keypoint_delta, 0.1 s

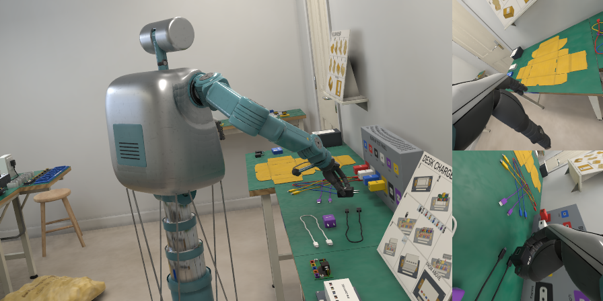R 320 542 1729, 41 90 -16, 38 -1 93, 30, tips 15 23 124, 24 68 125, 6 69 125. L -119 409 2297, 0 100 0, -71 0 -70, 96, tips 15 12 123, 21 -106 124, 4 -106 125. Base. Camera 1424, -3 20 98, 99 15 0

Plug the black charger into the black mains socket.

R508499482512500519495500494t502524493i498487496m500489496 L500500500 B500500500
